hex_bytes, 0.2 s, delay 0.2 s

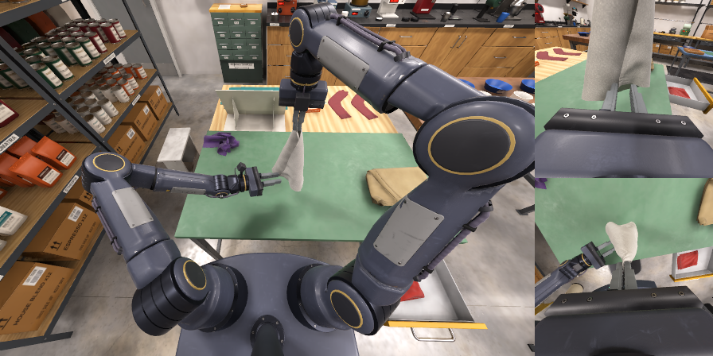R 87 338 422, 1 100 0, 99 -1 -12, 2. L 39 589 410, 96 14 26, 26 -1 -97, 22. Base. Head 0 55. Camera 1590, 0 82 57, 100 0 0

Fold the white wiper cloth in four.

800800800800800800FFF80E804843800800800CDC800800800800800
